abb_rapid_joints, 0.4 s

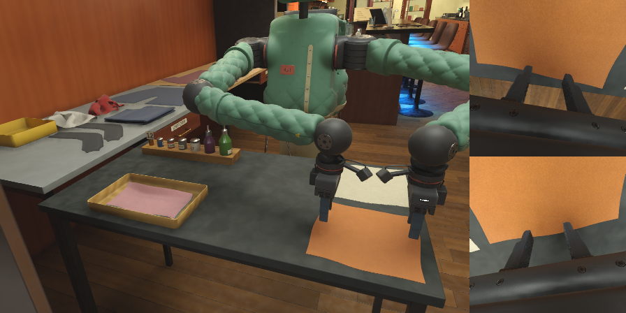R joints 82 4 -89 73 82 -88 -17, 829 212 49, 0 -1 -100, 100 -7 0, 48. L joints 83 56 -90 91 85 -84 -58, 840 414 52, -1 0 -100, -100 7 1, 48. Torso joints 556. Base. Camera 1555 257 525, -85 -34 -41, -36 93 -5
T_ROB_R: MoveAbsJ [81.9,4.1,-89.2,73.3,81.6,-87.9,-16.7], vmax, fine, tool0;
T_ROB_R: g_MoveTo 48.0;
T_ROB_L: MoveAbsJ [82.6,55.5,-89.6,90.6,85.5,-84.4,-58.4], vmax, fine, tool0;
T_ROB_L: g_MoveTo 47.9;
Set_torso [556.4];
Set_base [0.0,0.0,0.0];

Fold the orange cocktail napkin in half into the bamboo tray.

T_ROB_R: MoveAbsJ [80.3,3.9,-90.6,72.5,80.3,-85.8,-17.0], vmax, fine, tool0;
T_ROB_L: MoveAbsJ [81.1,55.1,-91.0,89.9,84.5,-81.5,-58.5], vmax, fine, tool0;
